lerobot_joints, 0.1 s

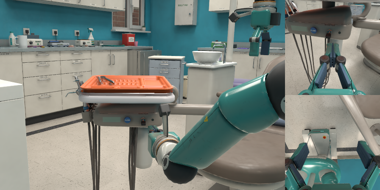R joints -12 47 26 -21 110 5, 581 -207 940, 0 0 -100, 0 -100 0, 96. L joints 7 66 73 -60 -52 19, 771 85 728, 78 -63 0, -63 -78 0, 0. Torso joints 319. Camera 308 704 983, 62 -76 -19, -77 -63 1
{"right_j1.pos": -11.5, "right_j2.pos": 47.0, "right_j3.pos": 26.2, "right_j4.pos": -20.9, "right_j5.pos": 109.7, "right_j6.pos": 4.9, "right_grip.pos": 100, "left_j1.pos": 7.4, "left_j2.pos": 66.3, "left_j3.pos": 73.2, "left_j4.pos": -60.1, "left_j5.pos": -52.1, "left_j6.pos": 19.2, "left_grip.pos": 0, "t1.pos": 318.6}

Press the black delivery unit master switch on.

{"right_j1.pos": -11.5, "right_j2.pos": 47.0, "right_j3.pos": 26.2, "right_j4.pos": -20.9, "right_j5.pos": 109.8, "right_j6.pos": 4.9, "right_grip.pos": 100, "left_j1.pos": 7.2, "left_j2.pos": 69.6, "left_j3.pos": 68.0, "left_j4.pos": -61.2, "left_j5.pos": -51.0, "left_j6.pos": 21.3, "left_grip.pos": 1, "t1.pos": 318.6}
